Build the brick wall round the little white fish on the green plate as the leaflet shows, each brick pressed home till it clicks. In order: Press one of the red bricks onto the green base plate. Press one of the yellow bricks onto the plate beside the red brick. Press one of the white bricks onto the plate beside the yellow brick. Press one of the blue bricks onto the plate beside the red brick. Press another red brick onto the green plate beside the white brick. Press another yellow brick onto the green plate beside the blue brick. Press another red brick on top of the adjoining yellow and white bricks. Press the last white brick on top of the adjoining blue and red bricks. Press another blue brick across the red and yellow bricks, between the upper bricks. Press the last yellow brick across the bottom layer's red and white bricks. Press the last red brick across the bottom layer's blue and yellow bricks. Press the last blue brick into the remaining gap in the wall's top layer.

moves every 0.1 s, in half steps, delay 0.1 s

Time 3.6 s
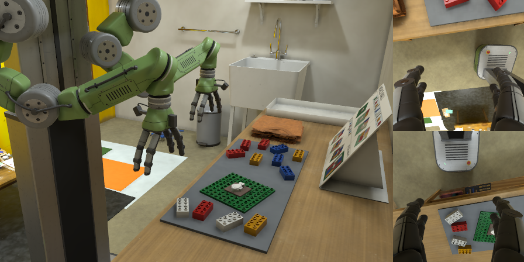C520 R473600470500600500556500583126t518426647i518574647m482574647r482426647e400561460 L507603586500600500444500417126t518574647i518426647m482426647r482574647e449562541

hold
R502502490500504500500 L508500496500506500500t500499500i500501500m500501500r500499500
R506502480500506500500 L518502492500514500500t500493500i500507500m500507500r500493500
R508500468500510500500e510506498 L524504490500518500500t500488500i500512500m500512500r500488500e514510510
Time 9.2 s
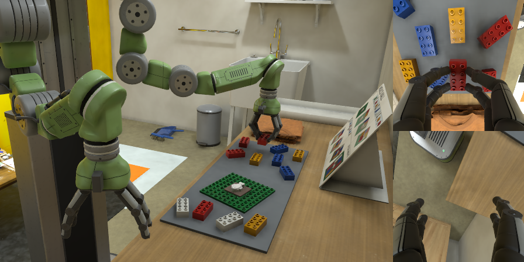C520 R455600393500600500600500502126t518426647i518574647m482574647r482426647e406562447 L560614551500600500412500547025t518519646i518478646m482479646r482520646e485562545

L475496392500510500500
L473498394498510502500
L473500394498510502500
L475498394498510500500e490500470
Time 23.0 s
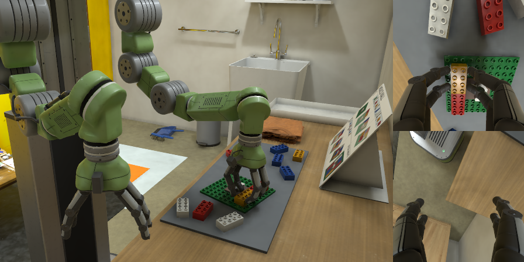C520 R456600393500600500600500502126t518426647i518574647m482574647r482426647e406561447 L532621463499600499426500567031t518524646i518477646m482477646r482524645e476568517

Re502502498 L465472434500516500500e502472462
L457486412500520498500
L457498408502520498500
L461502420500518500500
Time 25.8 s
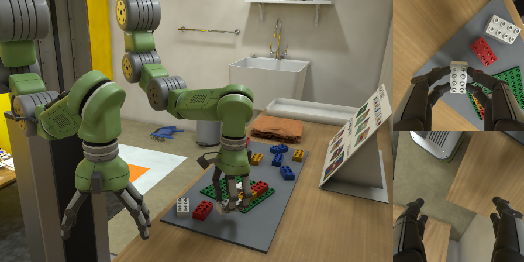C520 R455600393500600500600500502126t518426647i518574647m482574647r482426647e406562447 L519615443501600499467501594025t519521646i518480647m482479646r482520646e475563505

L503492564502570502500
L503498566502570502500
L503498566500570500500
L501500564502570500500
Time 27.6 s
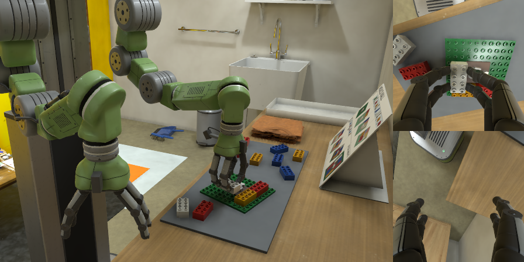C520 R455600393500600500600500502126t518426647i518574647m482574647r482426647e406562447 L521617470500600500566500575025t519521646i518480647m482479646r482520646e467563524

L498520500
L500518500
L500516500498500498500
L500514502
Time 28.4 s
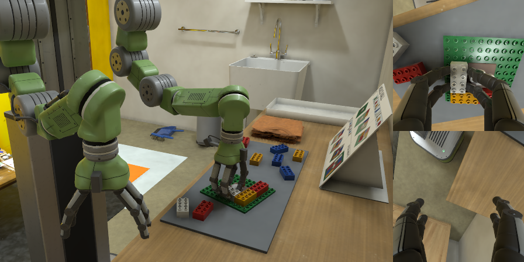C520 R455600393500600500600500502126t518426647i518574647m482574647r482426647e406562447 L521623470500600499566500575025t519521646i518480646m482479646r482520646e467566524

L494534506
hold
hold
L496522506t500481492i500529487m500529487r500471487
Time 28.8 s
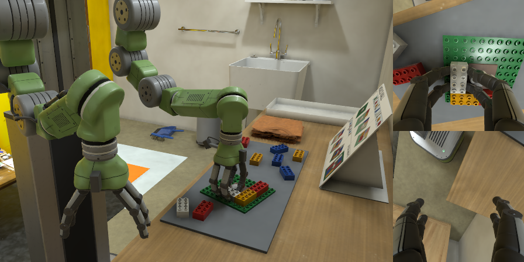C520 R455600393500600500600500502126t518426647i518574647m482574647r482426647e406562447 L521624470501600499566500575025t519521645i518480646m482479646r482520646e466566525

L496512504t500493498i500511497m500511497r500489497
L498506504t500501500i500500501m500500501r500500501
L500498502502500502500t500501500i500499500m500499500r500501500
L500486502t500501500i500499500m500499500r500501500
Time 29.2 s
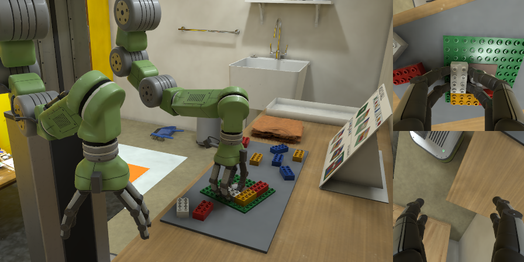C520 R455600393500600500600500502126t518426647i518574647m482574647r482426647e406562447 L521623470500600499566500575027t519522646i518479646m482478646r482522646e467566524

L500472506500502500500t500502499i500499499m500499499r500501499
L510460520500512500500t500505500i500494500m500494500r500506500
L526460538500524500500t500507501i500491500m500492500r500508500
L549472561500536500500t500505501i500493500
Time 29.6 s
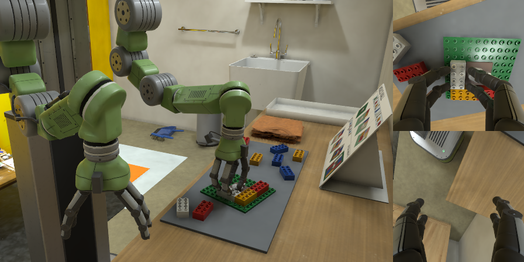C520 R455600393500600500600500502126t518426647i518574647m482574647r482426647e406562447 L522619471499600500568500573033t519525645i518476646m482476646r482524646e467564525

L563488581500546500500
L571496591500550500500i500499500
L573498591500552500500
L571498591502552498500
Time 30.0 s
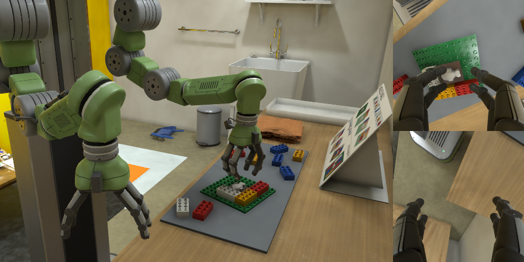C520 R455600393500600500600500502126t518426647i518574647m482574647r482426647e406562447 L534615486499600499587501550045t519530646i518469646m482469646r482531646e470560528

L571498591502552498500
L571500591500552498500
L571500591500552498500
L571500591502552498500
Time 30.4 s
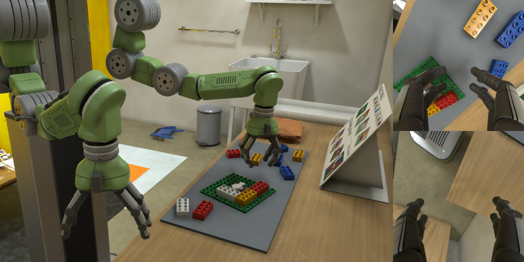C520 R455600393500600500600500502126t518426647i518574647m482574647r482426647e406562447 L549615504499600499599501515045t519530646i518469646m482469646r482531646e477557531

L571498589502550498500
L563500581500546498500
L553502569500540498500
L537506550502530498500
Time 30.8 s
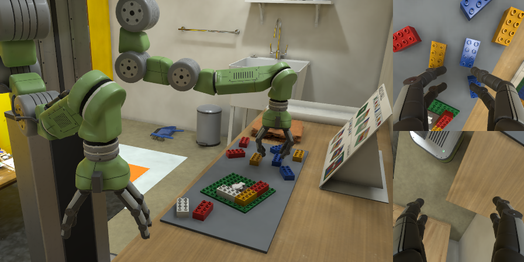C520 R455600393500600500600500502126t518426647i518574647m482574647r482426647e406562447 L563615523499600499598501480045t519530646i518469646m482469646r482531646e488554535

L524510532502522498500
L510508514
hold
L498498500500500498500
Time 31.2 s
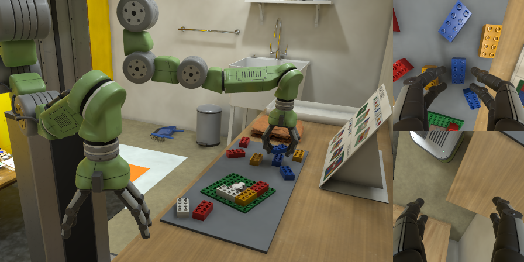C520 R456600393500600500600500502126t518426647i518574647m482574647r482426647e406562447 L570617530499600500593501464045t519530646i518469646m482469646r482531646e493553537

hold
L498502500t500498500i500502500m500502500r500498500
L498516502t500496500i500505500m500504500r500495500
L498532506m500504500
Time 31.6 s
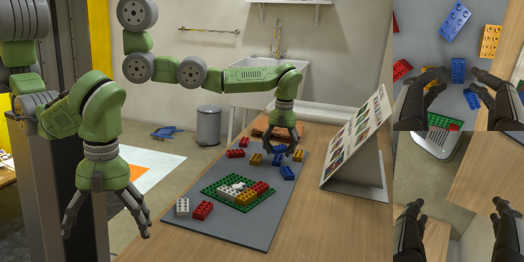C520 R455600393500600500600500502126t518426647i518574647m482574647r482426647e406562447 L570618530500600500593500464044t519530646i518470646m482469646r482531646e493553537

L498534506t500496500i500505500m500504500r500495500
L498526502t500496500i500504500m500504500r500495500
L498514500t500496500i500504500m500504500r500495500
Lt500496500i500504500m500504500r500496500
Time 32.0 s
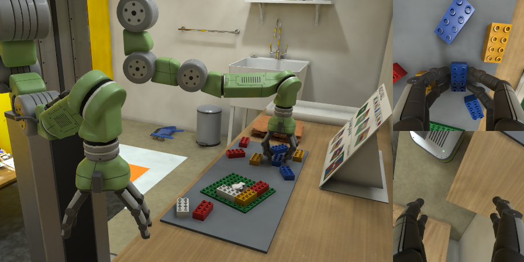C520 R456600393500600500600500502126t518426647i518574647m482574647r482426647e406562447 L570624531500600500593500464033t519524646i518475646m482474646r482525646e493556538

Lt500496500i500504500m500504500r500496500
Lt500501500i500501500m500500501r500499500
Lt500491497i500515495m500514496r500485495
L498498500t500481492i500529488m500528488r500472488
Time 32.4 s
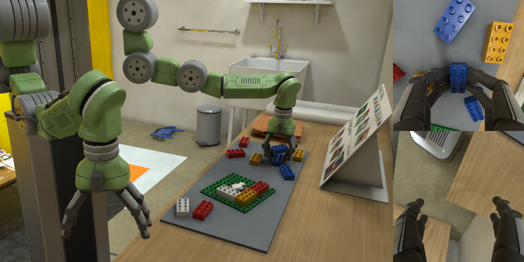C520 R455600393500600500600500502126t518426647i518574647m482574647r482426647e406562447 L570624531500600500593500464029t519523646i518477647m482477647r482522647e493556538

L498486500t500473487i500537480m500537480r500463480
L496472498500496498500t500474488i500536481m500536481
L488458486500484498500r500464481
L476452472500470500500t500475489m500535482
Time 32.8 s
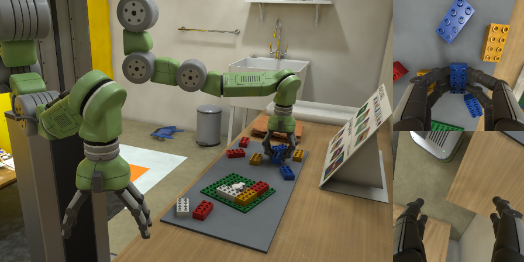C520 R456600393500600500600500502126t518426647i518574647m482574647r482426647e406562447 L569621531501600500594499466025t519520645i518479646m482479646r482520646e492555538

L459460450500456500500
L445474431500444502500
L437486421500438502500
L435492419498438502500
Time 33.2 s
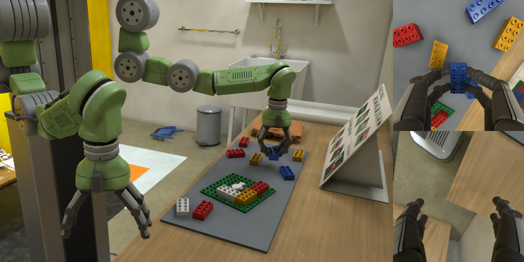C520 R455600393500600500600500502126t518426647i518574647m482574647r482426647e406562447 L561614519501600500600499499025t519520645i518479646m482479646r482520646e486555535

L435498419498438500500
L435500421498438502500
L437500421500438502500
L439502423500440502500
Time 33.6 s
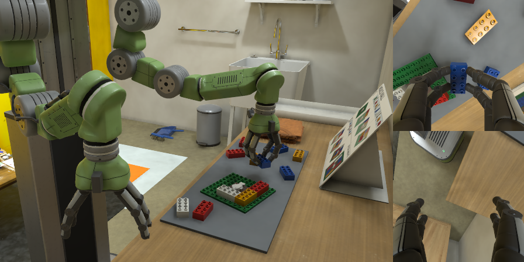C520 R455600393500600500600500502126t518426647i518574647m482574647r482426647e406562447 L548614503501600500591499542025t519520645i518479646m482479646r482520646e477559531

L447504435500448502500
L457508448498456500500
L472512468498470500500
L484512484498482502500
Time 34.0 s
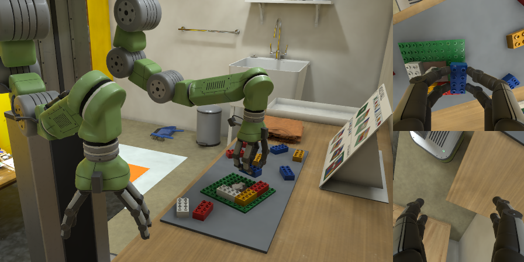C520 R455600393500600500600500502126t518426647i518574647m482574647r482426647e406562447 L537615489501600501569499572025t519520645i518479646m482479646r482520646e471564528

L494506494
hold
hold
hold
L498510502500498500500
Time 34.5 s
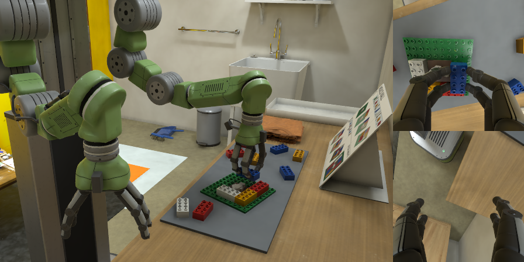C520 R455600393500600500600500502126t518426647i518574647m482574647r482426647e406562447 L537616488500600500567500574025t519520645i518479646m482479646r482520646e472564528

L500520502
L502524502
L502520500
L500516500
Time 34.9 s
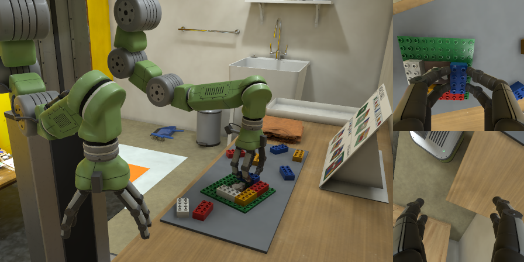C520 R455600393500600500600500502126t518426647i518574647m482574647r482426647e406562447 L537620488499600500566500575025t519520645i518479646m482479646r482520646e472566528

L498514500
L496516502
L496520504
L494530504
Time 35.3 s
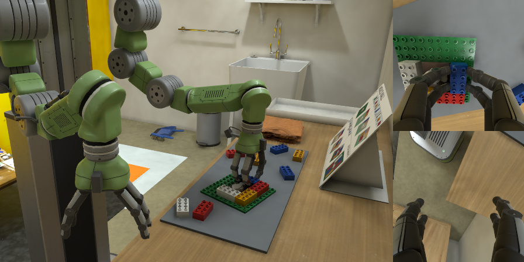C520 R455600393500600500600500502126t518426647i518574647m482574647r482426647e406562447 L537623488500600500566500575025t519520645i518479646m482479646r482520646e472567528

L492536506
L492532506
L492532506
hold
hold
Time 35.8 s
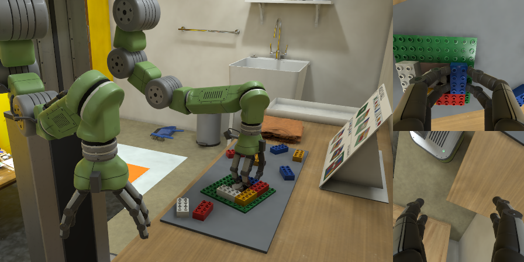C520 R455600393500600500600500502126t518426647i518574647m482574647r482426647e406562447 L537624488501600500566500575025t519520645i518480645m482479645r482520645e471568528

L494522504t500487495i500519493m500519493r500481493
L496514504t500501500i500501500m500501500r500499500
L498506504i500499500m500499500r500501500
L498498502t500501500i500499500m500499500r500501500
L500482502t500501500i500499500m500499500r500501500
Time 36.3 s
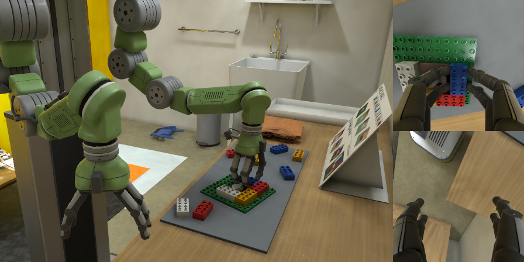C520 R455601393500600500600500502126t518426647i518574647m482574647r482426647e406562447 L537624488500600500566500575029t519522646i518477646m482477646r482522646e472568528

L496470500500502500500t500502500i500499500m500498500r500502500
L488462490496514502500t500506500i500494500m500494500r500507500
L474462476490528504500t500506501i500494501m500494501
L460474458484544504500
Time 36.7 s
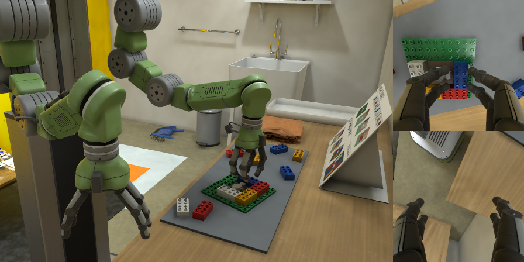C520 R455600393500600500600500502126t518426647i518574647m482574647r482426647e406562447 L536618487498600498571502571037t519527646i518474646m482473646r482527646e472566528

L447486445478558504500
L439496437476564504500i500499500
L439496435474564502500i500499500r500500501
L439498435472562498500
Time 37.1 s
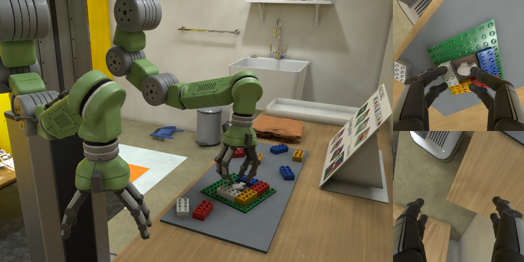C520 R455600393500600500600500502126t518426647i518574647m482574647r482426647e406562447 L525615474493599485593512535043t519530647i518471646m482470647r482530646e468565528

L439500437470560496500
L439502437470560494500
L441500437470560492500
L445500445472554490500
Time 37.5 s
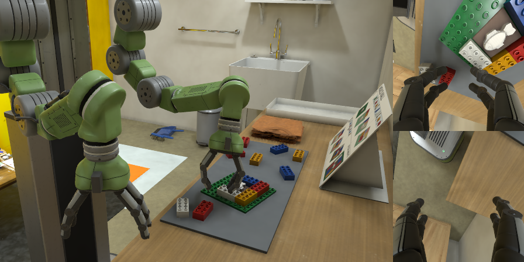C520 R455600393500600500600500502126t518426647i518574647m482574647r482426647e406562447 L512615460486594470599512490043t519530647i518470646m482470647r482530647e464568529

L453500453474544490500
L464500464480534492500e494528500
Re500496500 L476500474486524494500
L488500488492512498500
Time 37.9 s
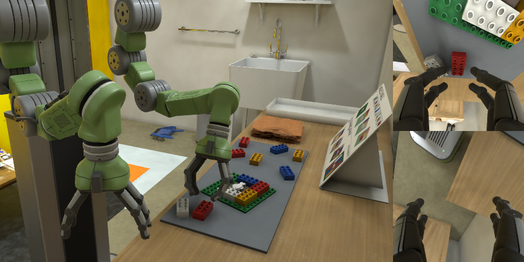C520 R455601393500600500600500502126t518426647i518574647m482574647r482426647e406562447 L503615451481590461592501460043t519530647i518470646m482470647r482530647e462571529

hold
hold
hold
L500518504t500497500i500503500m500503500r500497500
